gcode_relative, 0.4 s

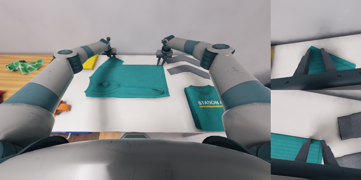R 822 -245 816, 17 0 -99, 0 -100 0, 36. L 935 239 819, 54 0 -84, 0 -100 0, 36. Base. Head 0 57. Camera 127 0 1436, 54 0 -84, 0 -100 0

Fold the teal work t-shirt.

T1 G91 G1 X-0.2 Y-0.1 Z-1.8
T2 G91 G1 X-0.8 Y-0.2 Z-2.2
